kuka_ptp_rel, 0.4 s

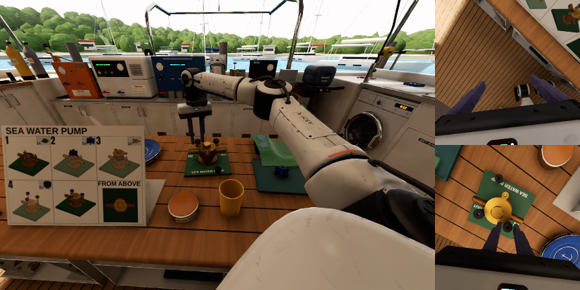R joints 106 40 -106 49 -77 94 32, 590 -409 109, 0 0 -100, 42 91 0, 34. L joints 115 49 -99 95 -73 98 -134, 469 260 160, 0 0 -100, 0 -100 0, 128. Torso joints 216. Base. Head -46 33. Camera 132 -64 446, 58 -61 -54, -72 -69 0

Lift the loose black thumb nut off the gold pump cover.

R: PTP_REL {A1 1.62, A2 -0.10, A3 -3.68, A4 0.47, A5 2.68, A6 -1.55, A7 47.74}
